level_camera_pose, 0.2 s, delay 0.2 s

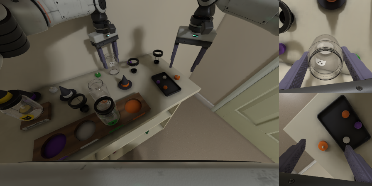R 214 291 395, 1 100 0, -94 1 34, 93. L -165 325 477, -1 100 0, -63 -1 -78, 75. Base. Head 0 52. Camera 1308, 0 79 61, 100 0 0
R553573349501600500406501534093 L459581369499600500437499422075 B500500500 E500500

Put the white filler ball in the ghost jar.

R553578349500600500435500576053 L459564361499600500418499442065 E499499
